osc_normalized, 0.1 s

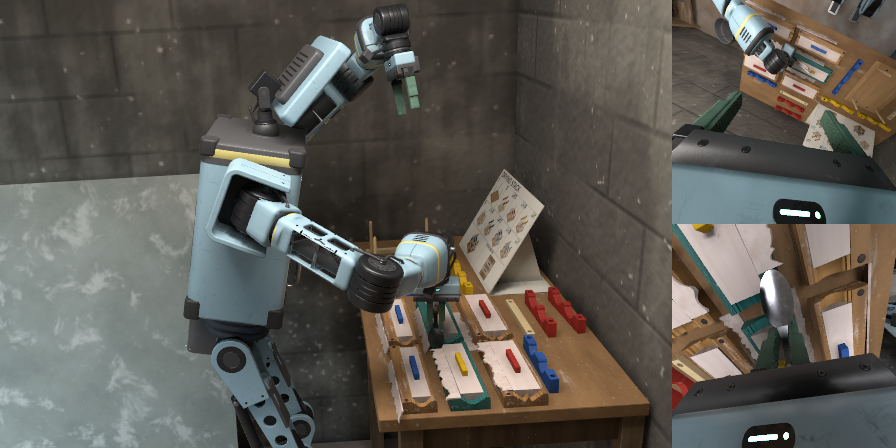R 429 -183 64, 0 6 -100, -99 13 1, 15. L 383 -77 589, 14 -25 -96, -13 95 -27, 110. Base. Camera 158 -1778 877, 2 95 -32, 100 -4 -5

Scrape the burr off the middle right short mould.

[-0.002, -0.002, -0.001, -0.004, -0.001, -0.003, 1.00, 0.000, 0.000, 0.000, 0.000, 0.000, 0.000, -1.00, 0.000, -0.003, 0.000]
